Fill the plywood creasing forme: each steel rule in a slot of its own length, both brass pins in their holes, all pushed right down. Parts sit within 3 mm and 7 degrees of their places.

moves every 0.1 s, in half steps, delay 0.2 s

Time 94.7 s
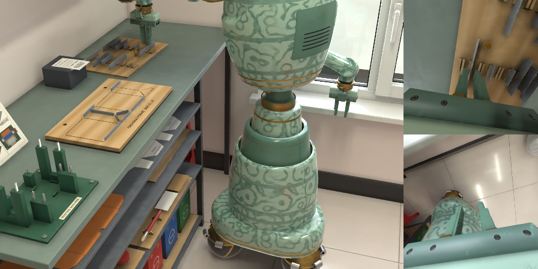C531 R645776742500600500592500460030e583685754 L442700760500600500407499538012e436623691

hold
L498498498
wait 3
L500520500
L500538500
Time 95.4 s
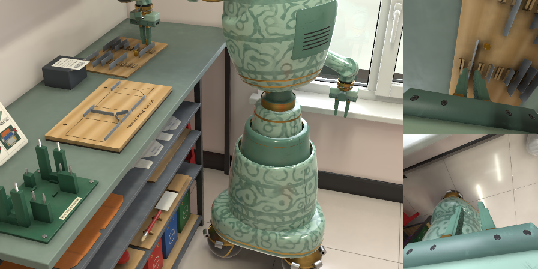C531 R645776742500600500592500460030e583685754 L442700759500600500407499538012e436623691

L502532500
hold
L500498500500500500500
L500498498500500500488
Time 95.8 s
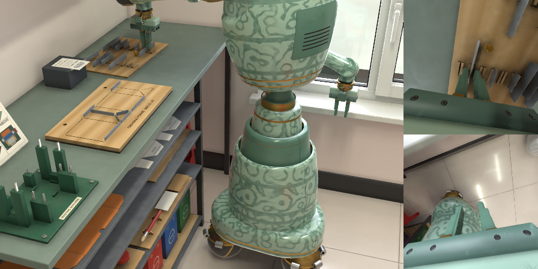C531 R644776742500600500592500460030e583685754 L442706760500600500407500538012e437626692

hold
L500500500
hold
L500494500
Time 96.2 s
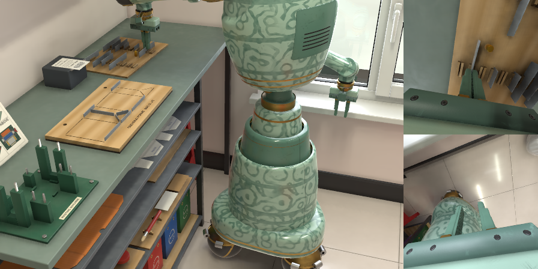C531 R645776742500600500592500460030e583685754 L442705759500600500407500538001e437626692

L500468500
L500442500
L500452498
L502480498
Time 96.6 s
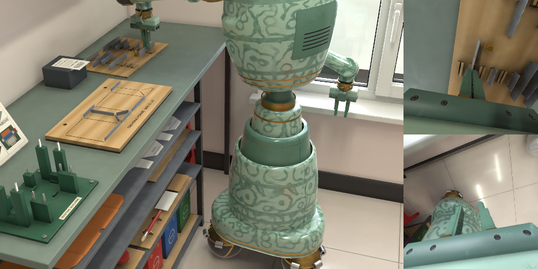C531 R644776742500600500592500460030e583685754 L442701760500600500407500538001e436623691

hold
hold
hold
hold
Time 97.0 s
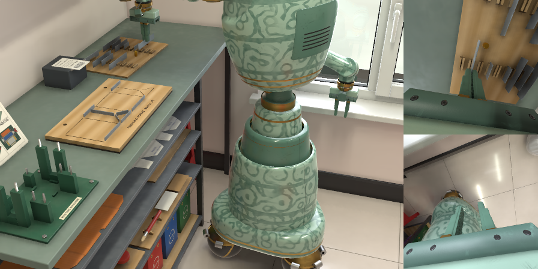C531 R644776742500600500592500460030e583685754 L442697759500600500407500538001e436622690

L502500502
hold
hold
hold
L495482476500508500500
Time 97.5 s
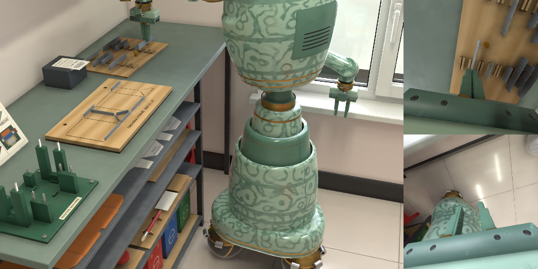C531 R645776742500600500592500460030e583685754 L442697760500600500407500538001e436622691

L489468450500516500500
L482468420500524500500
L480476402500534498500e478480404
L479484392500538498500
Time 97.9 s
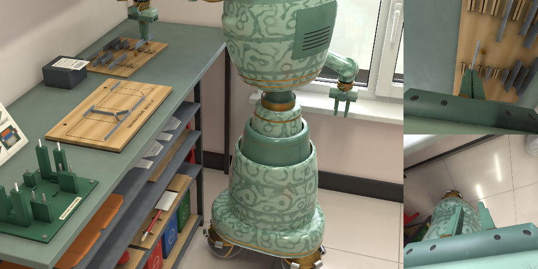C531 R645776742500600500592500460030e583685754 L440693750499600500412499547001e433620681

L479488388500538500500
L479492386498538500500
L479494386498540500500
L481496386500540500500
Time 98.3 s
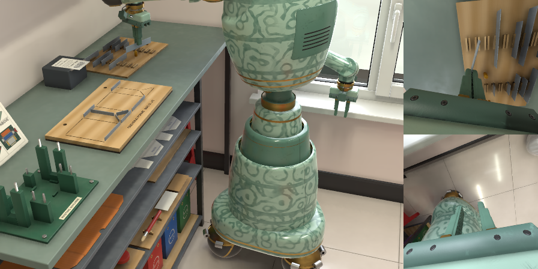C531 R645776742500600500592500460030e583685754 L436690728500600501428499569001e431617658

L481498384500540500500
L483498384498540498500
L483500386498538498500
L485500388500538500500
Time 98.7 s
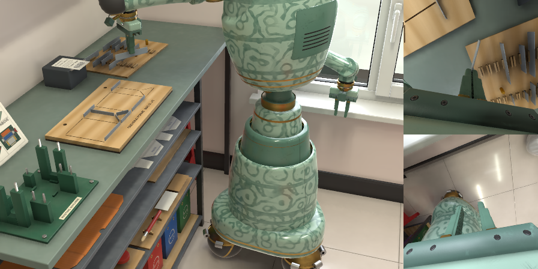C531 R645776742500600500592500460030e583685754 L433689707500600501448499585001e435616640

L485500388500538500500
L485500388498538500500
L485502386498540500500e564490420
L487504388500540500500
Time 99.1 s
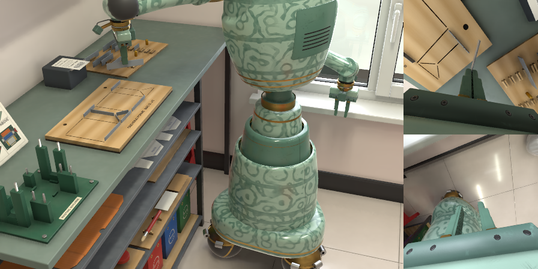C531 R645776742500600500592500460030e583685754 L430689680501600501476500597001e449613614

L489506388500540498500
L491510386498540498500
L489512388498538500500e569498450
L491518388498538500500e567506456
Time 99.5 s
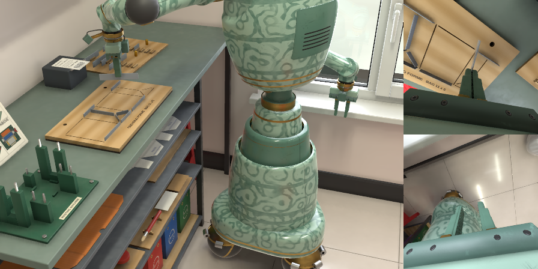C531 R645776742500600500592500460030e583685754 L428691657502600500505500600001e463611600

L492524394500536500500
L494530422500526500500
L497530452498514500500
L499520478498506500500
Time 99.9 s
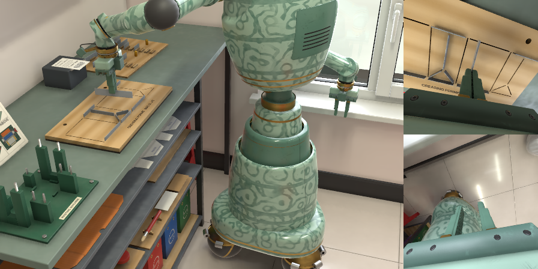C531 R645776742500600500592500460030e583685754 L426696636503600500528499596001e475612593

hold
hold
hold
hold
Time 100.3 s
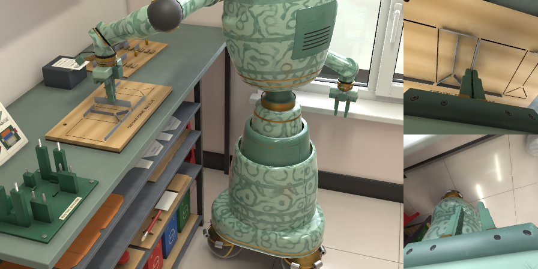C531 R645776742500600500592500460030e583685754 L426698633503600499531500595001e476613593

hold
L500504500
L500508500
L498510502
L498510500
L500510500
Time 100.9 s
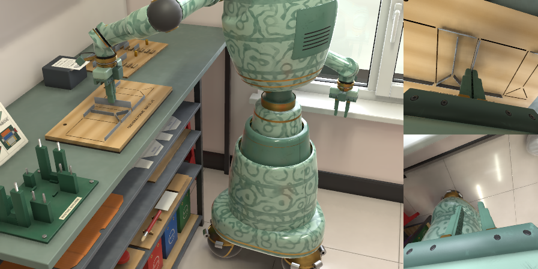C531 R645776742500600500592500460030e583685754 L426700633503600499531500595001e475613593

L500510500
L500510500e498512502
L502512500
L502512500500500502500
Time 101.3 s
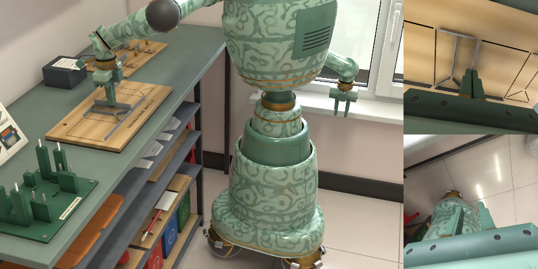C531 R645776742500600500592500460030e583685754 L426702633503600499531500595001e474614594

L500512500500500504500
L500510500500500504500
L500510500
L500510498
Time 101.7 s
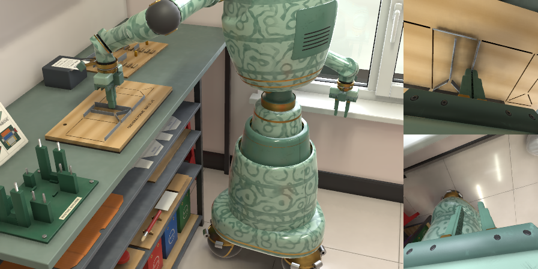C531 R645776742500600500592500460030e583685754 L426704633501600499531500595001e474615594

hold
hold
L500500500
hold
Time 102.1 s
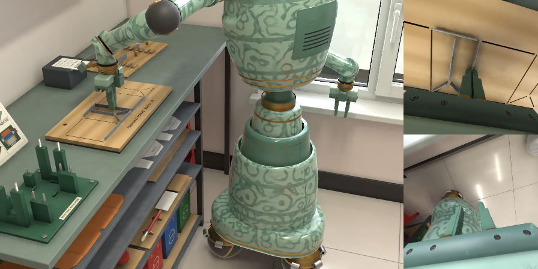C531 R645776742500600500592500460030e583685754 L426706633501600499531501595001e474615594

hold
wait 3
L500500498500500500511
hold
hold
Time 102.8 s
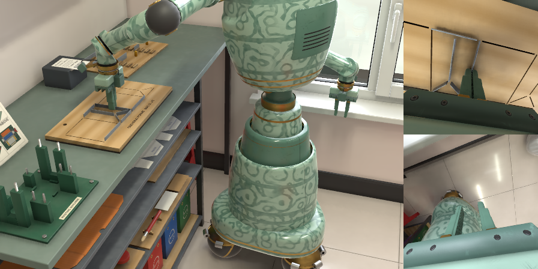C531 R645776742500600500592500460030e583685754 L426706633501600499531501595001e474615594

L502500500
L502490500
L502472500
L500458514500494500500
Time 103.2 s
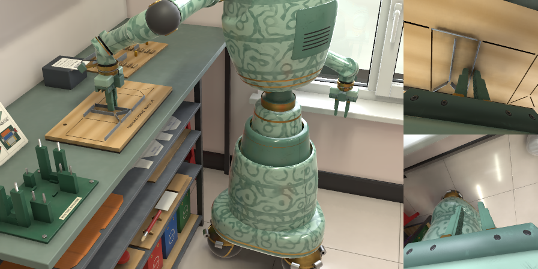C531 R645776742500600500592500460030e583685754 L426706633501600499531501595012e474615594

L497454544500482500500
L494460570502470500500
L492472580500464500500e453496527
L494484580500464500500e451506531
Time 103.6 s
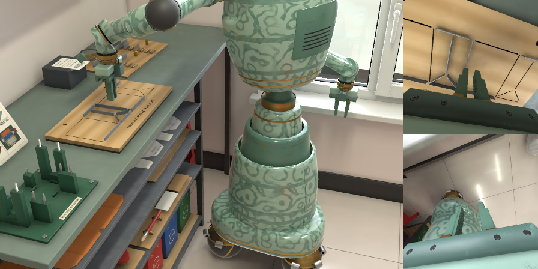C531 R645776742500600500592500460030e583685754 L426697639500600499523501597012e474612594

L494488582500464500500
L494492580502464500500
L494494580502464500500
L494494580500462500500
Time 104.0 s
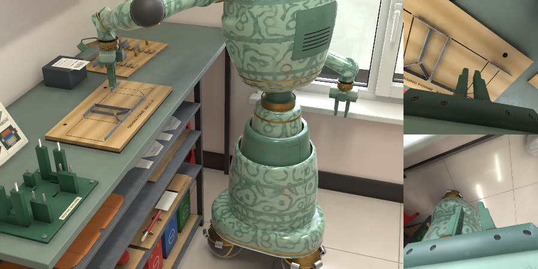C531 R644776742500600500592500460030e582685754 L424694658500600499493501600012e461612602

L494496580500462500500
L494498582502464500500
L494498580502464500500
L494498580500464500500
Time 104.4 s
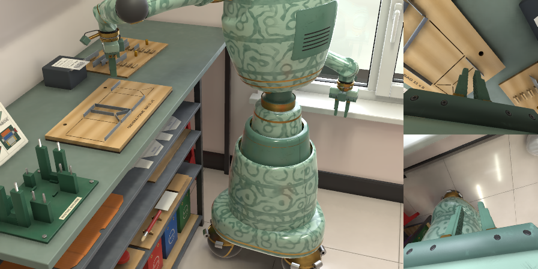C531 R644776742500600500592500460030e582685754 L422693673500600500470500595012e452613610

L494498580500464500500
L494500580500464500500
L494500580502462500500e466506567
L494502580502462500500e468500573
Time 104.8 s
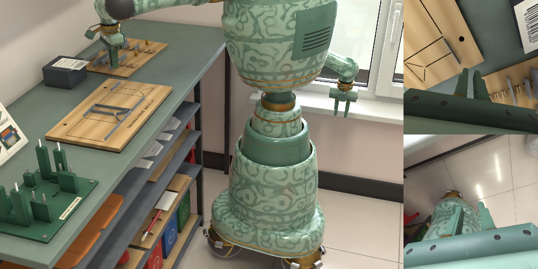C531 R644776742500600500592500460030e582685754 L420693692500600499444501583012e440616627

L494502580500464500500e472502575
L494504580500464500500e476506575
L494506580500464500500
L494508580502464502500
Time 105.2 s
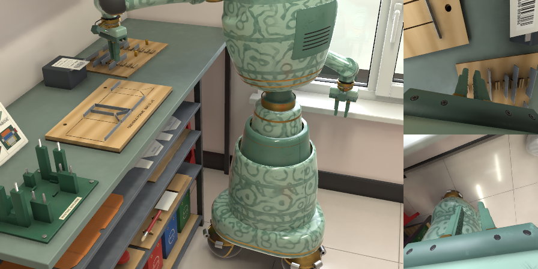C531 R645776742500600500592500460030e583685754 L419694709501600500424501564012e434617642

L494512580502464502500
L496518570500468500500
L497524552500478500500
L497524532500488500500
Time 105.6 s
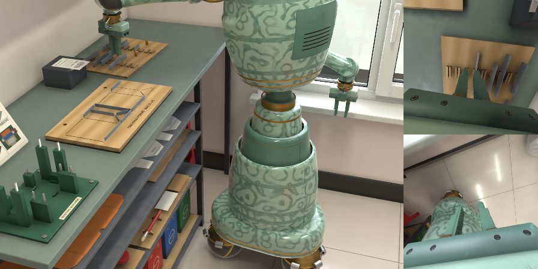C531 R645776742500600500592500460030e583685754 L417697725500600500410500543012e431619658

L498512514
hold
L500498498502500502500
hold
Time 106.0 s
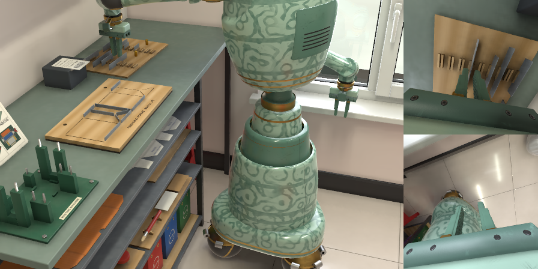C531 R644776742500600500592500460030e583685754 L417700729501600499408501538012e431620664

hold
L502520500
L502538500
L500532500
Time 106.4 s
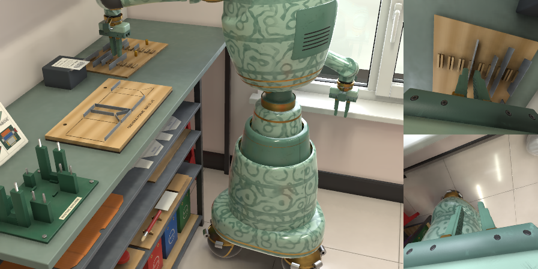C531 R645776742500600500592500460030e583685754 L417701729500600500407500538012e431621663

hold
hold
L502498500500500500488
hold
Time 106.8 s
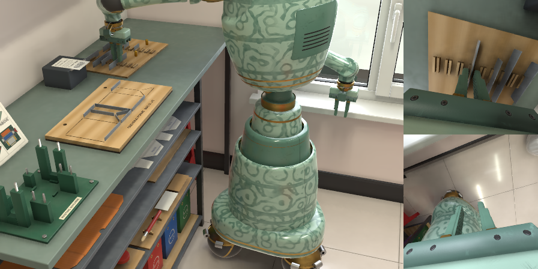C531 R645776742500600500592500460030e583685754 L417705729500600500407500538012e431623664

hold
hold
L500494500
L500468500
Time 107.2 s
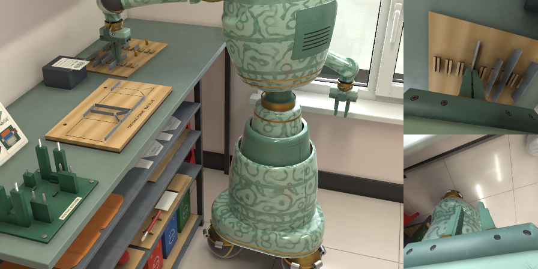C531 R644776742500600500592500460030e583685754 L417705729500600500407500538001e431623664

L500442500
L502452498
L500480498
L500498500
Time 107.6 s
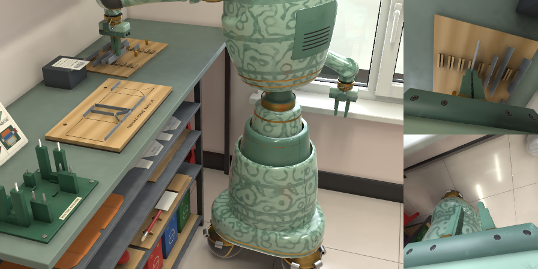C531 R645776742500600500592500460030e583685754 L417697729500600500407500538001e431620662

hold
hold
hold
L499484476500492500500
L497472450500484500500
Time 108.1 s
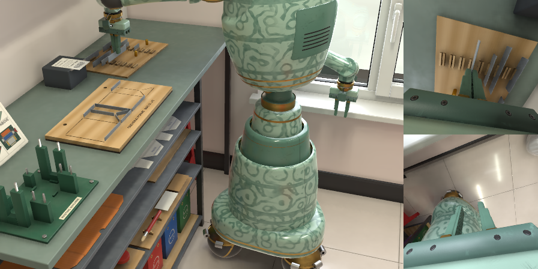C531 R645776742500600500592500460030e583685754 L417697729500600500407500538001e431619662

L496470418500474500500
L496478396500466500500
L495484388500462500500
L495488384500462500500
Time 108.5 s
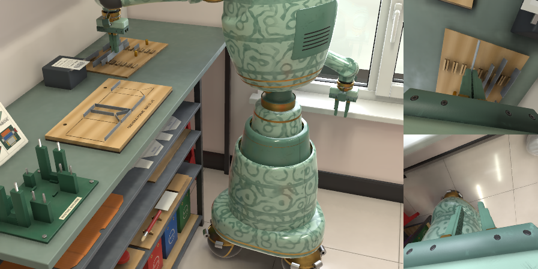C531 R644776742500600500592500460030e583685754 L416692717500600500403499525001e433617647

L495492384500462498500
L495494384500460498500
L495496384500460498500
L495496384500462500500
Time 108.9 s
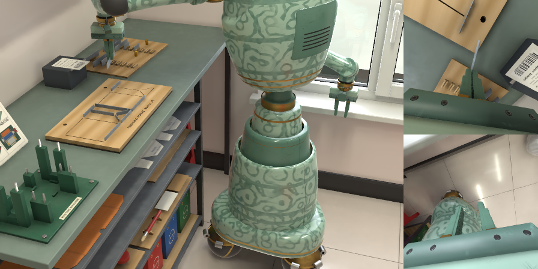C531 R645776742500600500592500460030e583685754 L416690693500600501400500497001e441615626

L493498384500462500500e560496419
L495500384500462500500e562500429
L495500384500460500500e566500432
L495498386500462500500e565494442
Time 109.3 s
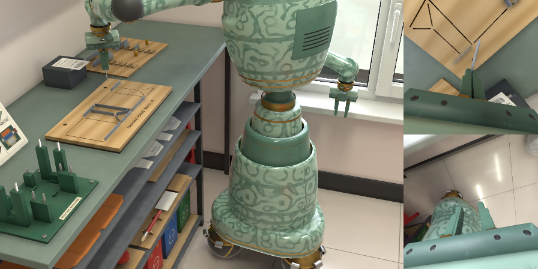C531 R645776742500600500592500460030e583685754 L415690669499600501405500469001e454614608

L493500386500462500500e563496451
L493502386500462500500e559496459
L493502386500460500500e555498465
L495502384500460500500e553498469
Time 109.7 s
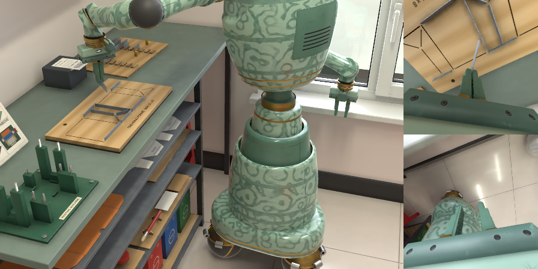C531 R645776742500600500592500460030e583685754 L414690645499600502417500444001e468613598

L495504384500462500500e547502475
L495506386500462500500e540502481
L493508388500462500500e534504485
L493510386498462500500e526506489
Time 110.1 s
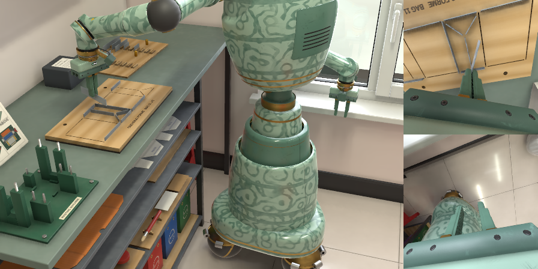C531 R645776742500600500592500460030e583685754 L413690621498600502436500423001e478613592

L495516386498462500500e516510494
L495524392500464502500e512514496
L496528420500474502500e502518500
L497528450498486500500
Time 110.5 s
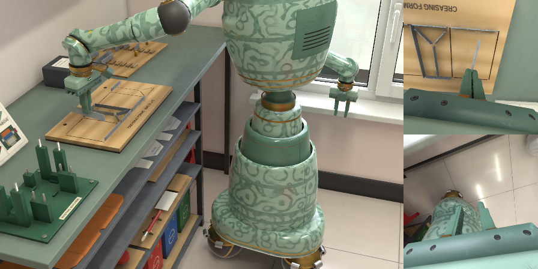C531 R645776742500600500592500460030e583685754 L413693597498600501460500408001e482616591

L497518478
hold
hold
hold
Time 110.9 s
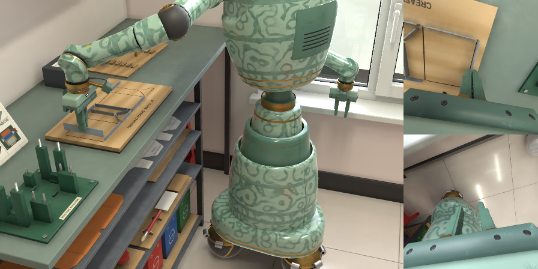C531 R644775742500600500592500460030e583685754 L412698588498600501469500405001e481618591

L500502502
L498506502
L498510502
L498510500
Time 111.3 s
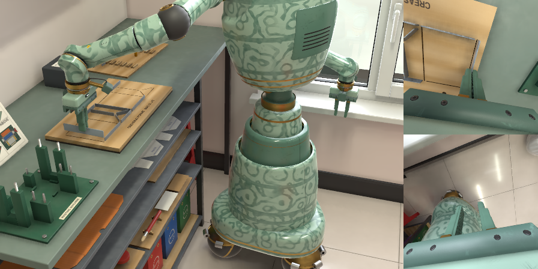C531 R644776742500600500592500460030e583685754 L412698588498600501469500405001e481618591

L500510500
L500510502
L500512502
L500512500
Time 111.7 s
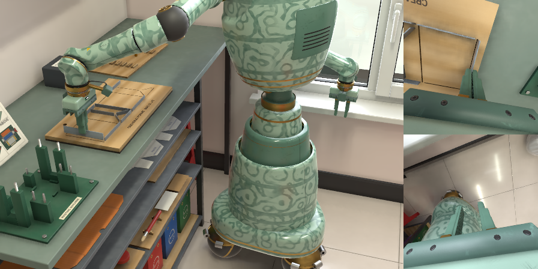C531 R645776742500600500592500460030e583685754 L412701588498600501469500405001e480619592

L500510500498500500500
L500510500498500498500
L500510500498500496500
L500510498
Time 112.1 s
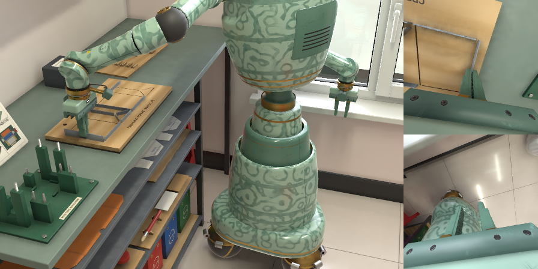C531 R645776742500600500592500460030e583685754 L412704588498600500469499405001e479620592

L500510498
L500510500
hold
hold
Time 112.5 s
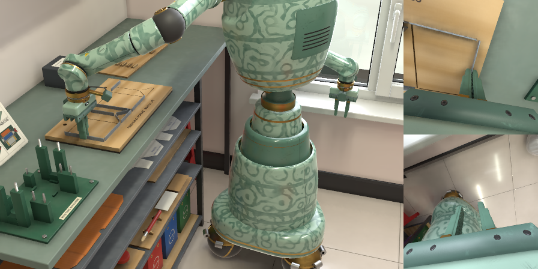C531 R645776742500600500592500460030e583685754 L412706588500600499469499405001e477621593

L500500498
hold
hold
hold
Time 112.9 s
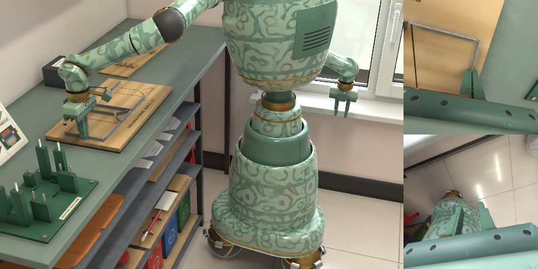C531 R645776742500600500592500460030e583685754 L412706588500600499469499405001e477620593

hold
hold
L500500500500500498511
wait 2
L502500500
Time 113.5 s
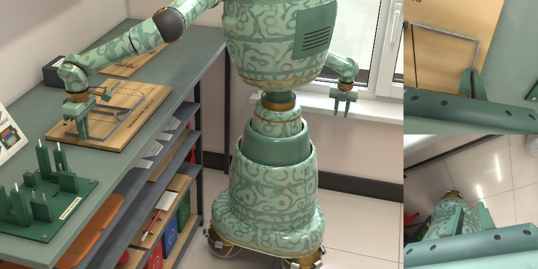C531 R645776742500600500592500460030e583685754 L412706588501600500469500405012e477620593

L502490500
L502472500
L503458522500506502500
L507456560500518500500
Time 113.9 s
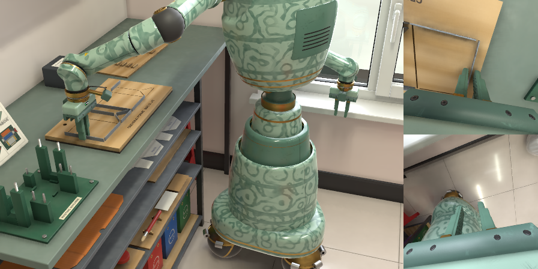C531 R644776742500600500592500460030e583685754 L412704588501600499469500405012e477620593

L512464590500528500500
L510476604500532500500e498486500
L508486606500534500500e490494504
L507490608502534500500e476496511
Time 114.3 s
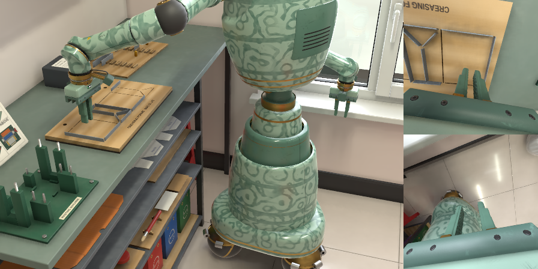C531 R644776742500600500592500460030e583685754 L413696604500600499453499412012e479614592

L509492608502534498500e470496515
L507492610500534500500e462496519
L505494608500534500500e455502525
L502496606502534500500e451502529
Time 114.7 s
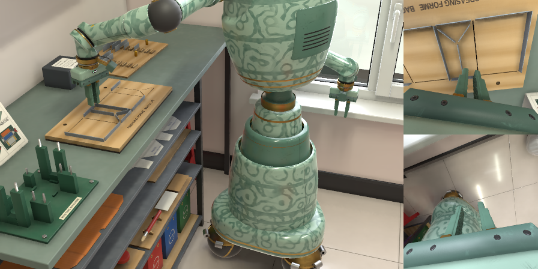C531 R645776742500600500592500460030e583685754 L414694624500600499435499424012e475613593

L501498608502536500500e447508535
L499498608500534500500
L497498608500534500500
L497498608502534500500
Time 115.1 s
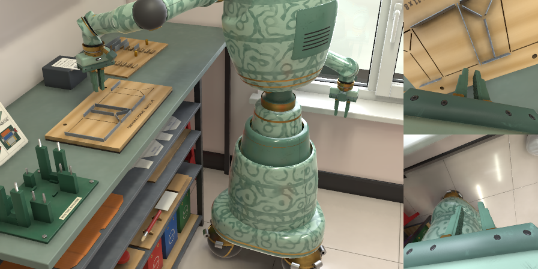C531 R645776742500600500592500460030e582685754 L414694649499600499416499445012e462614601

L494498606502534500500
L492498606500534500500
L490498606500534500500
L490500606500534500500
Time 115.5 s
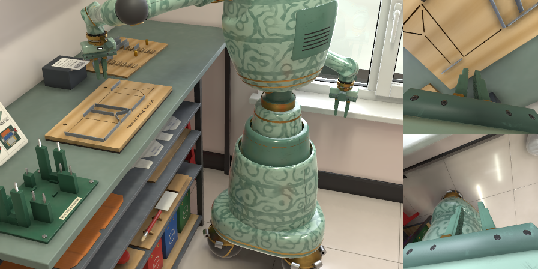C531 R644776742500600500592500461030e582685754 L413694669499600500406499465012e452614610

L488500606502536500500
L484500606502534500500e454498591
L484502606500534500500
L480500606500534502500
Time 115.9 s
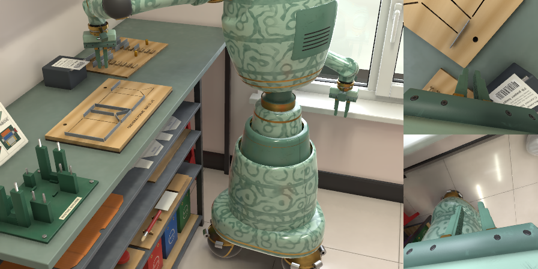C531 R644776742500600500592500461030e583685754 L410694694500600500400500492012e438615632

L482506602500534500500
L480506602502534500500
L478510603502534502500
L476514605502534502500
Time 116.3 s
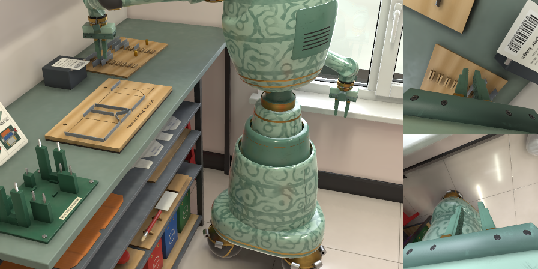C531 R645776742500600500592500460030e583685754 L405695716501600499401501517012e432616654

L480516590502528500500
L485522562500518500500
L491520534500508502500
L494510512
